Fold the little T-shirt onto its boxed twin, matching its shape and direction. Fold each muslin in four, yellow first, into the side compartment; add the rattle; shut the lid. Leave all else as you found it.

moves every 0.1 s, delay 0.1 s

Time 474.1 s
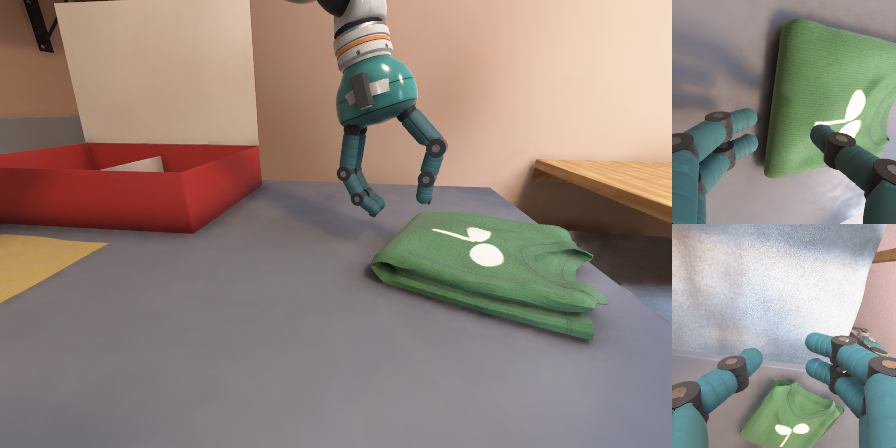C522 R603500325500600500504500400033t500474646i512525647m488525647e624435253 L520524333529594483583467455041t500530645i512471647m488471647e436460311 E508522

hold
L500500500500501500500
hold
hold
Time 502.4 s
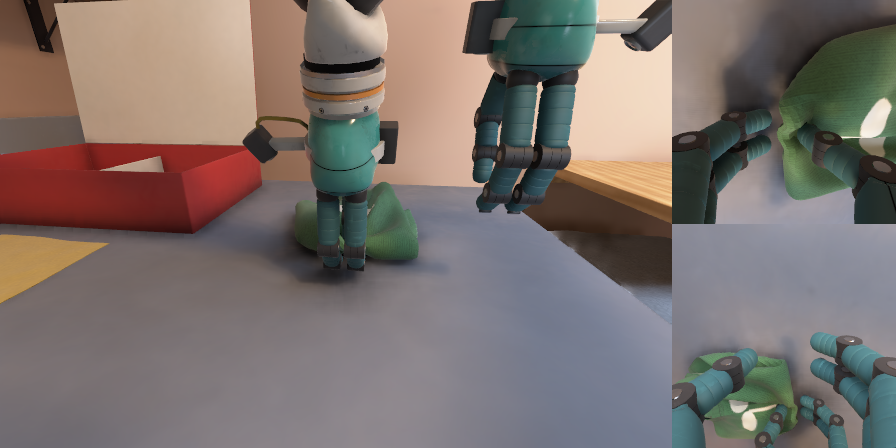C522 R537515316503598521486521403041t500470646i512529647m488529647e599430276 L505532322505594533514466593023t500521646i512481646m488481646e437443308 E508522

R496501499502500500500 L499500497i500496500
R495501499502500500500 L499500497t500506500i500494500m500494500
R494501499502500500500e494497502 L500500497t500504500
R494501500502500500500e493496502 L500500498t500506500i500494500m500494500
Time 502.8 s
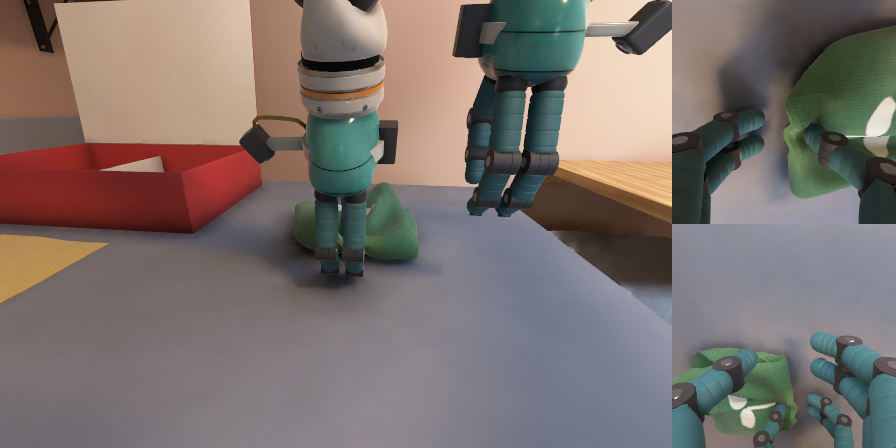C522 R535516316503597524486524404041t500470646i512529647m488529647e597429277 L504532320505594533513466593035t500527646i512475646m488475646e436442308 E508522

R495501499 L500499498
R495501499502500500500 L499496497m500497500
R494501499502500499500 L499492497
R494501499502500499500 L498489498
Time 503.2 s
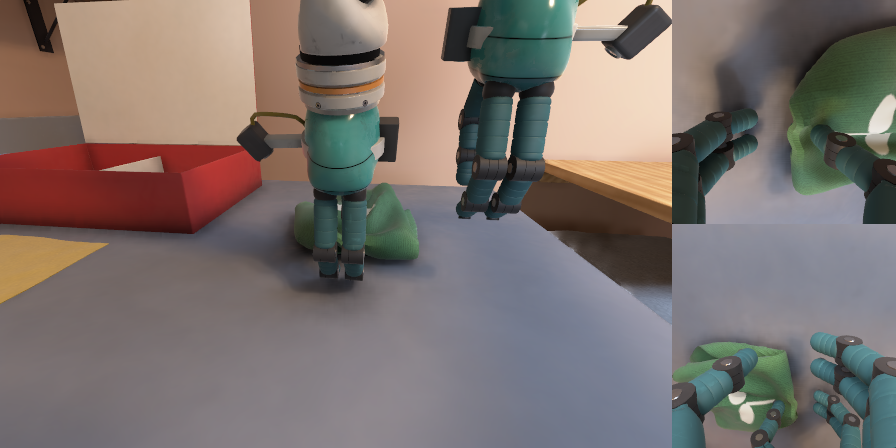C522 R533516315504596526486527405041t500470646i512529647m488529647e594428278 L504530319505594533514466593042t500530646i512471646m488471647e436441308 E508522

R494501499502500500500 L497487498
R494501499502500500500 L497486498
R495501500502500500500 L496487498e493489496
R495501500502500500500 L495488499e493490496
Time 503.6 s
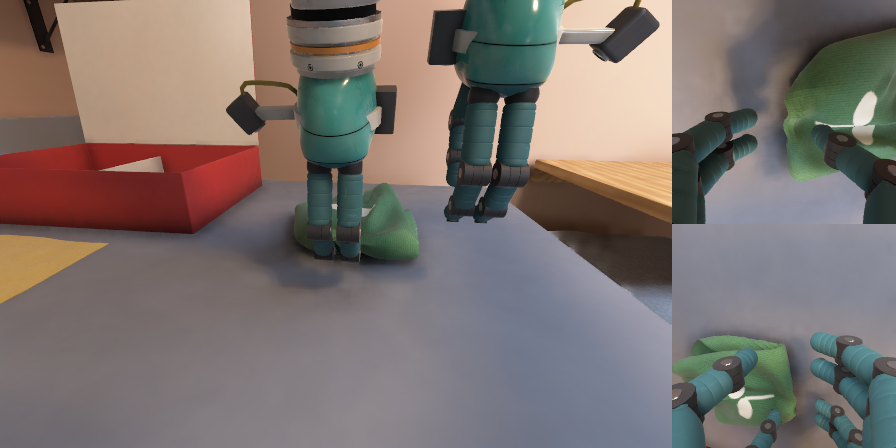C522 R530517315504596529486529405041t500470646i512529647m488529647e592428279 L502524318505594533514466593042t500530646i512471646m488471647e433438307 E508522

R495501499502500500500 L494489499e492491496
R495501499 L492490500
R496502499501500500500 L490491501
R496501500502500500500 L488491502
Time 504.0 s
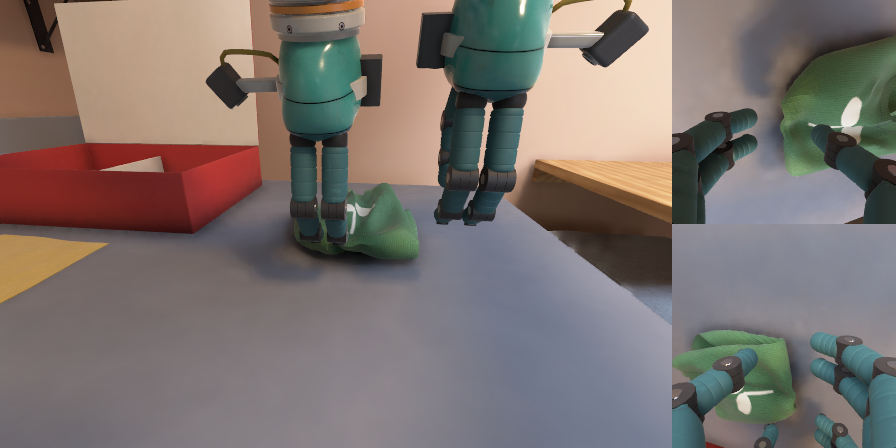C522 R528517315504595531486532406041t500470646i512529647m488529647e590428280 L499520318505594533514466593042t500530646i512471646m488471647e429434305 E508522

R496501499 L486493502
R496501499501500499500 L485495502
R496500500501500499500 L486496503
R497500500501500500500 L487497503
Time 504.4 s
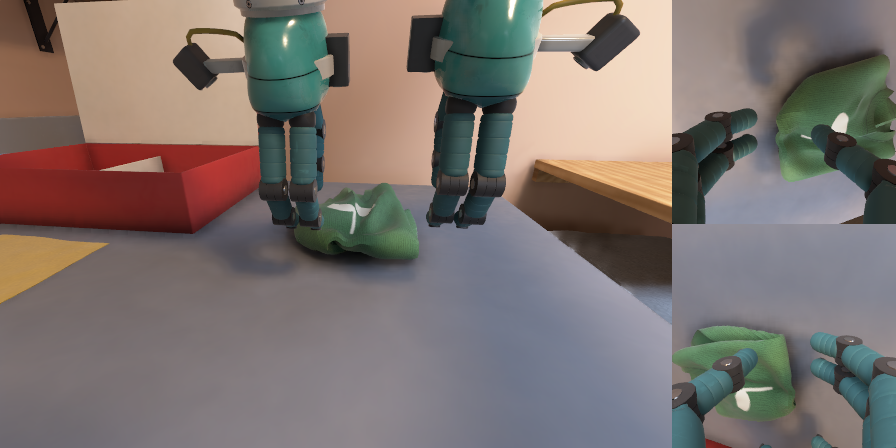C522 R527517315505594533487533407041t500470646i512529647m488529647e588428281 L493518319505594533514466593042t500530646i512471646m488471647e422433303 E508522

R498500500501500500500 L490499502
R499501499501500500500 L494500501
hold
R500500500
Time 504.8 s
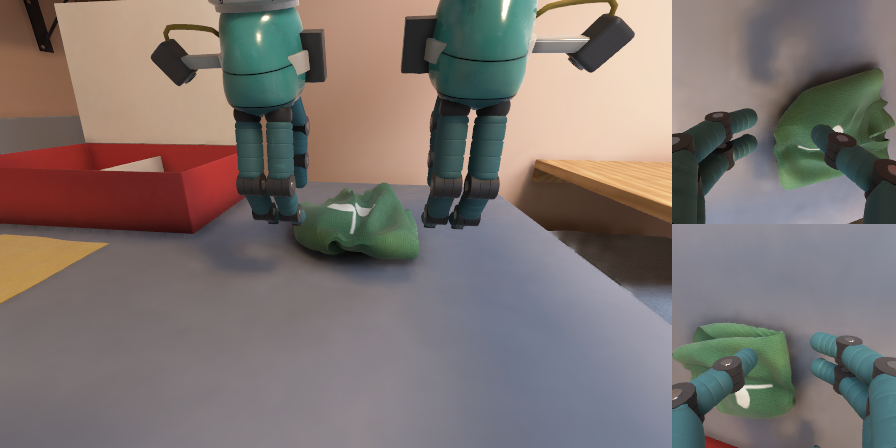C522 R526517315505594534487534407041t500470646i512529647m488529647e588428281 L490518320505594533514466593042t500530646i512471646m488471647e419433302 E508522

hold
R500500501
R498502502500500501500 L503501501500500499500
R496504504 L506503501500500498500
R495506506500500502500 L508505502500500497500
R494507506500500503500 L510506503500500497500e507503503
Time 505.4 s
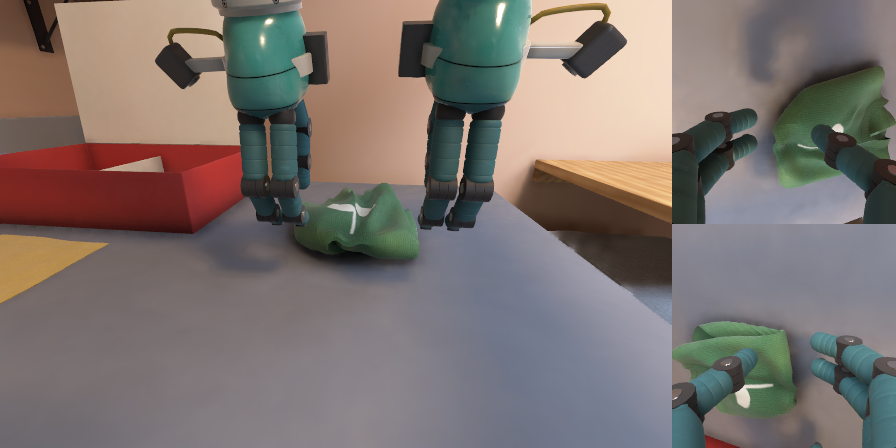C522 R525518316504594534486534407041t500470646i512529647m488529647e587430282 L492518320507594533513466593042t500530646i512471646m488471647e420435303 E508522

R494508506501500503500 L510507503500500497500e507502503
R495509507501500503500 L510508502500500497500
R495510507500500503500 L508510502499500496500
R496511506500500503500 L507511502499500496500
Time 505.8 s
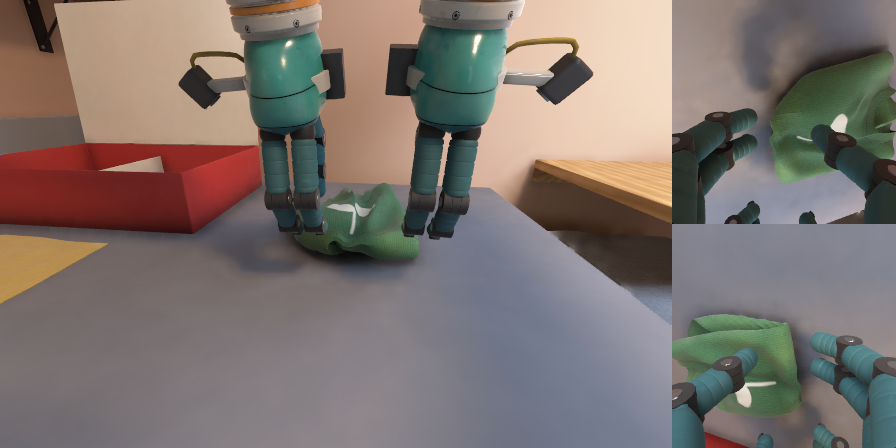C522 R522523319499594534484534407041t500470646i512529647m488529647e587433284 L497522321512594533511466593042t500530646i512471646m488471647e422437304 E508522

R497512505501500503500 L505511503500500496500
R498512504501500503500 L504511502500500496500
R499512503500500502500 L502511502
R500511503e500504502 L500511502
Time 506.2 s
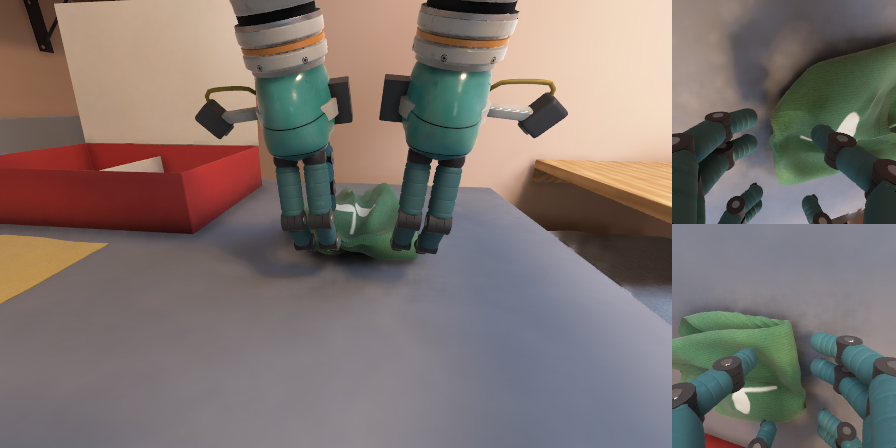C522 R521527321496594535483534407041t500470646i512529647m488529647e587438285 L499526322516593532509466594042t500530646i512471646m488471647e422441305 E508522

R501511502 L500511502
R500510502 L500510502
R500509501 L500509501
R500507501 L500508501
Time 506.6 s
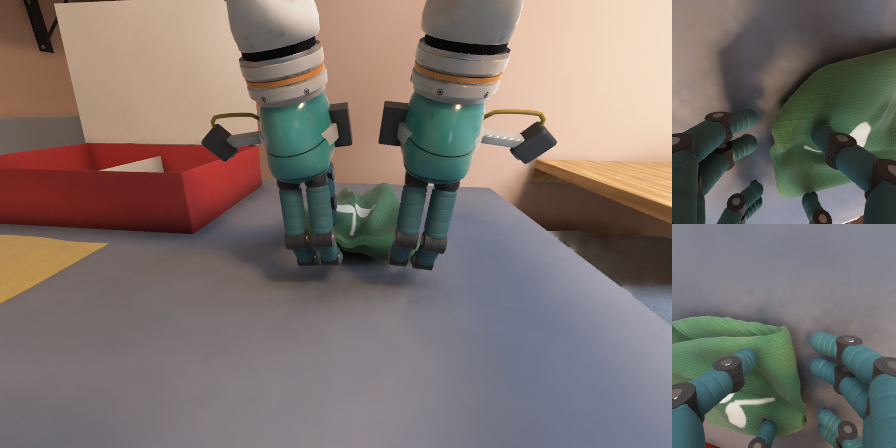C522 R522532322496594535483534407041t500470646i512529647m488529647e586440286 L499531323516593532509466594042t500530646i512471646m488471647e423444306 E508522

R500505502 L500505502
R500503502t500501500 L500502502t500497500i500502500m500502500
R501501503t500505499i500497500m500497500 L501501503t500495499i500503500m500504500
R501501503t500504500 L501501503t500489497i500508498m500508498
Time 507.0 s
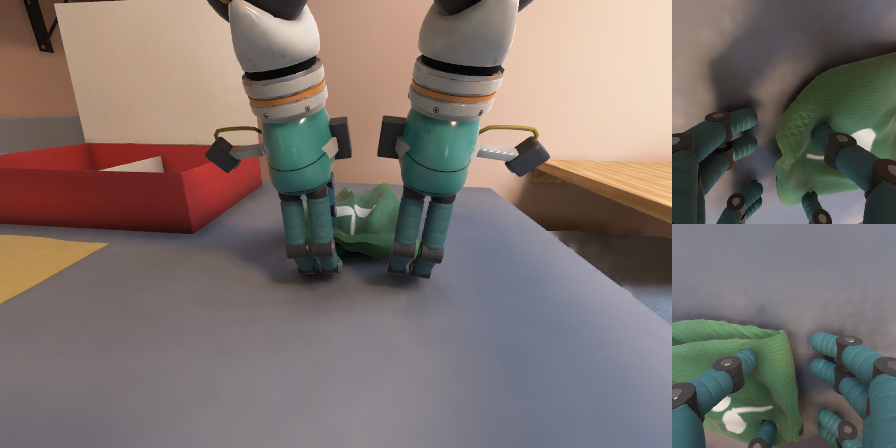C522 R522534323496594535483534407040t500471646i512528647m488529647e586441287 L499533324516593532509466594038t500528645i512473646m488472647e423445307 E508522

R501501503t500505499i500496499m500496499 L501501503t500482495i500513497m500514497
R500501503t500511497i500491498m500491498 L500501503t500499501i500502501m500502501
R500500503t500501500i500499500m500498500 L500501502t500501501i500500501m500500501
R500500503t500506499i500496500m500496500 L500501502t500496500i500504500m500504500
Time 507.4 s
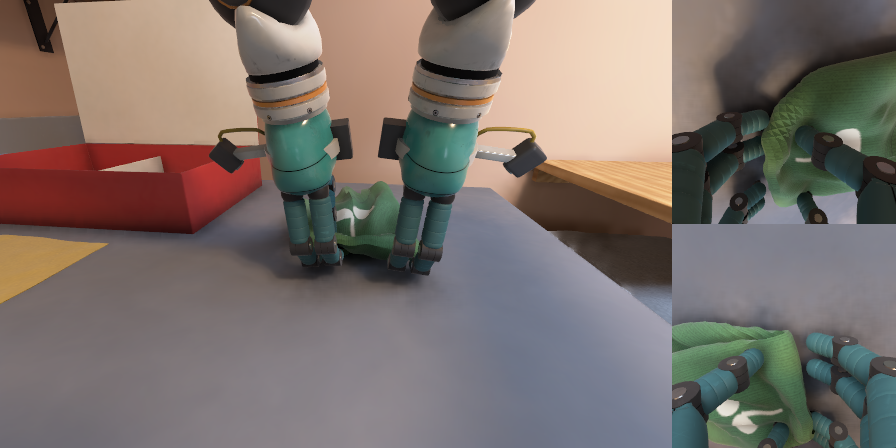C522 R522534324496594535483534407026t500479644i512522646m488522646e586441287 L499533325516593532509466594021t500519644i512480645m488480646e423445307 E508522

R500500503t500500501i500499501m500499501 L501500503t500484494i500513496m500513496
R500500503t500503500i500497500m500497500 L501500503t500483493i500514495m500514495
R501499503t500511496i500490497m500490497 L501499503t500505503i500497502m500497502
R501498503t500520491i500484494m500484494 L500499503t500502502i500499501m500500501
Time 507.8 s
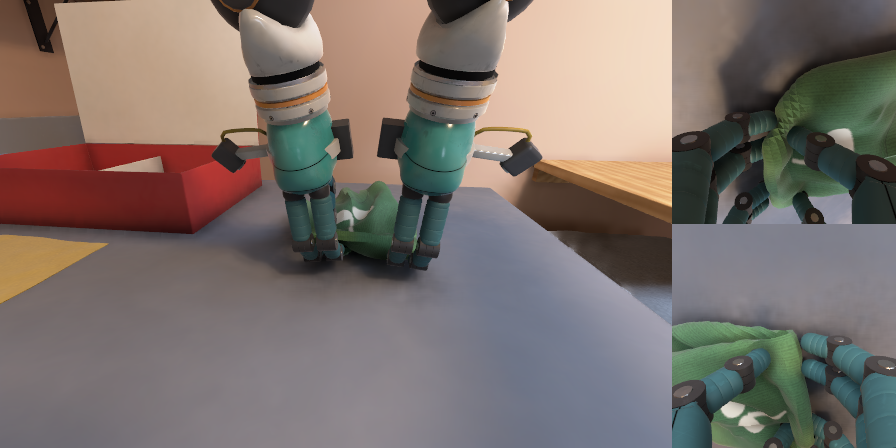C522 R522534325496594535483534407022t500481644i512520646m488520646e586442287 L499533326516593532509466594001t500508640i512489643m488490643e423445307 E508522

R500498503t500520491i500484494m500484494 L500499503t500493498i500506499m500506499
R500499503t500514494i500488496m500488496 L500499504t500482492i500515495m500515494
R500499502i500490497m500490497 L501499504e502497500
R501499502t500511496i500490497 L501499503t500487494i500511496m500512496e502497500
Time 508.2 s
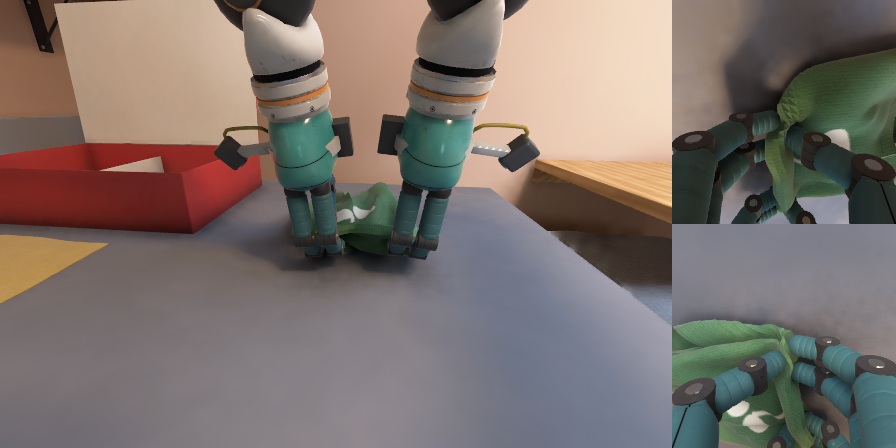C522 R522533326496594535483534407000t500493640i512511643m488511643e586442287 L499533328516593532509466594000t500507641i512491644m488491644e424445307 E508522

R501499502t500512495i500489496m500489496e499497499 Lt500487494i500511496e501498500
R500499502m500489496 L500499501m500512495
Rt500513494i500488496m500488496 L500500501t500486493i500512495m500513495
hold
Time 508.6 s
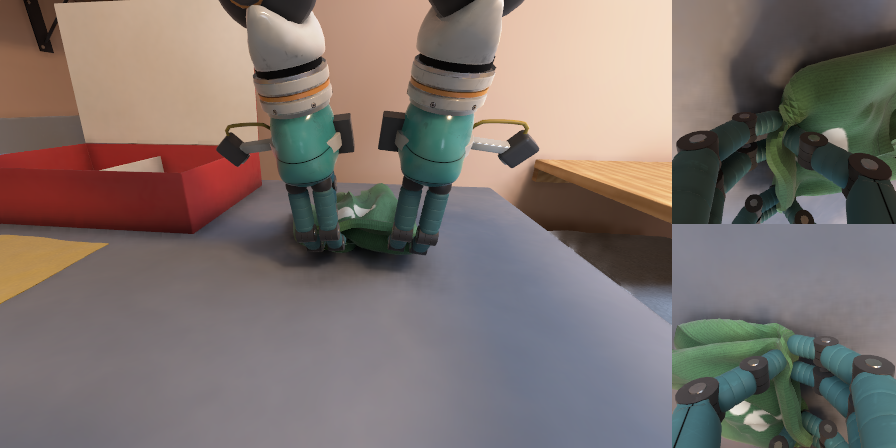C522 R522533327496594535483534407000t500494641i512510644m488510644e586441287 L500532328516593532509466594000t500506642i512491644m488491645e424444307 E508522

Rt500514493i500487495m500487495 Li500513495
Lt500485492m500514494
Rt500515492i500486494m500487494
hold
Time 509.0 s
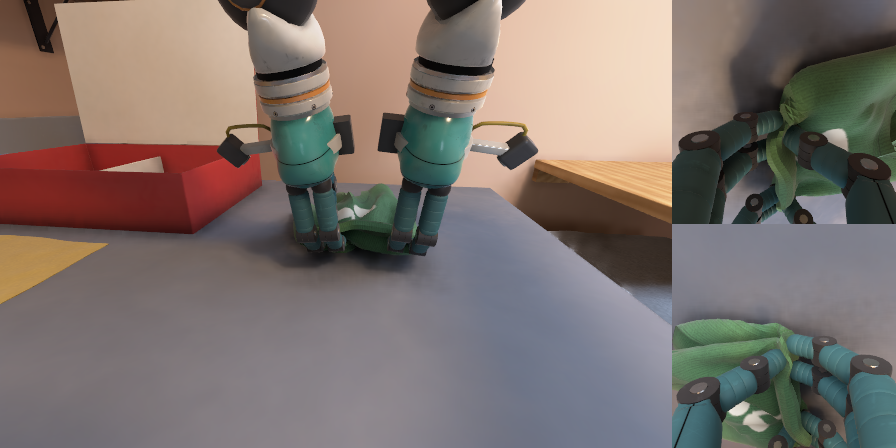C522 R522533327496594535483534407000t500493642i512510645m488510645e586441287 L500532328516593532509466594000t500507642i512492645m488491645e424444307 E508522

Li500513494
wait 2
R501496502500500501500 L500496502
R501492503499500501500 L500492504499500500500
R501489504 L500490506
R501488504498500500500m500486494 L500489506498501501500
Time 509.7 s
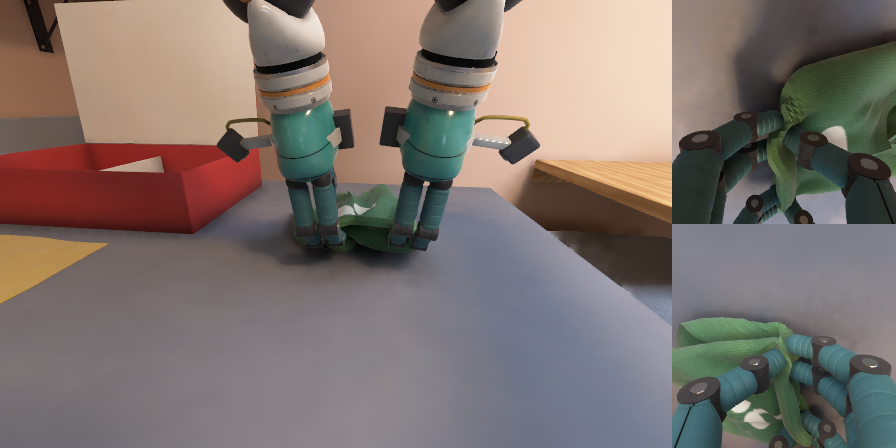C522 R523531328495594534483533407000t500493642i512509645m488510645e587440286 L500530330516594531509467594000t500507642i512492645m488491645e423443306 E508522

R502487505 L500487507
R502486506498500501500 L500486508498500501500
R502485507498500501500 L500486508498500501500
R502484507498499500500 L500485509498500501500
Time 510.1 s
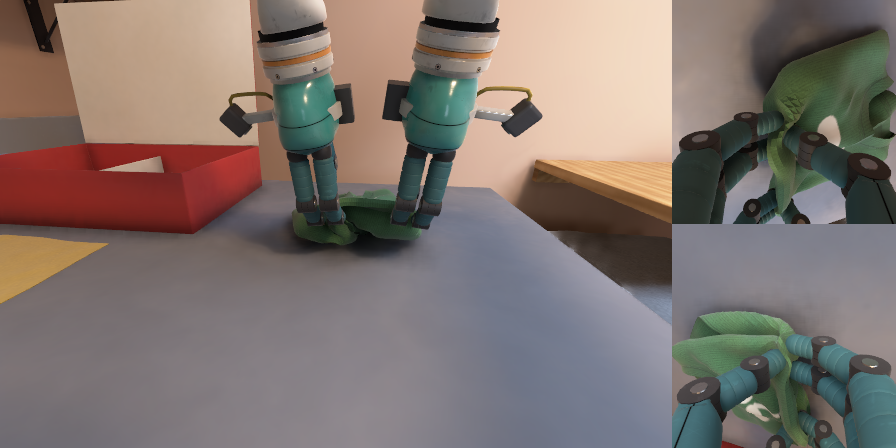C522 R523525330494595532483530406000t500493642i512509645m488509645e588437285 L500525332515595529511470595000t500506642i512492645m488491645e423440305 E508522

R502483508497499500500 L500484510498500501500
R502483509 L500483510498500501500
R503483510498500500500 L501483511498500501500
R503482510497500501500e499494498 L501482512497500500500
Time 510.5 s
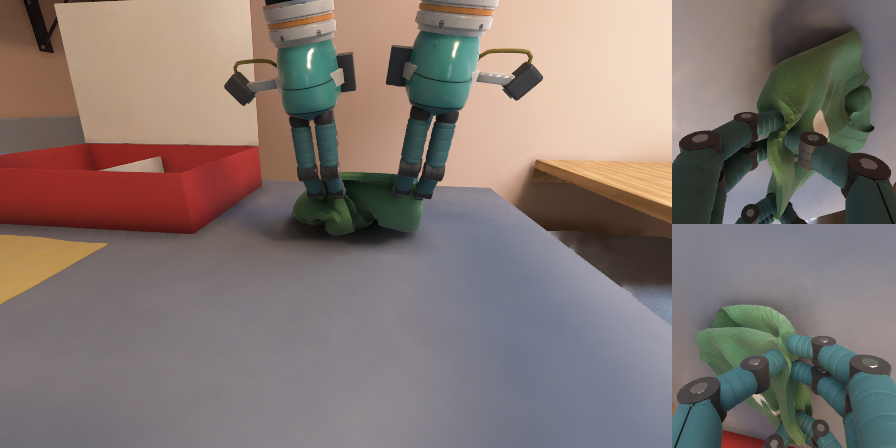C522 R524518334494596529483527405000t500493642i512509645m488509645e589435284 L500518336514596526511473596000t500506642i512492645m488491645e423438305 E508522

R503482511497500501500e498493498 L501482513497500500500e503492498
R502482512498500500500 L500482513498500501500
R502481513498499500500 L501481513498500501500
R503482513497499500500 L501482513498500500500
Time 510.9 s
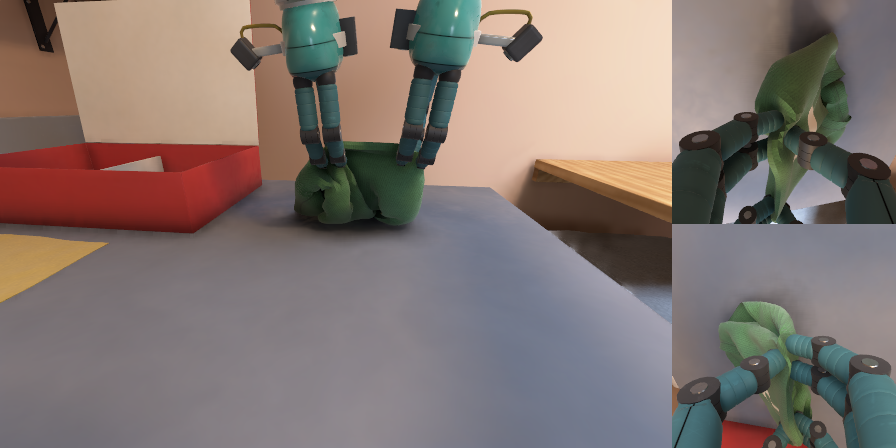C522 R525509339493597525484523404000t500493642i512509645m488509645e588433283 L500508342513597521512477597000t500506642i512492645m488491645e425435304 E508522

R503482513497500500500 L502482513498500500500
R502482512498500500500 L501482513498500501500
R502482512498500501500 L501482512498501501500
R503482511498500501500 L501482512498501500500
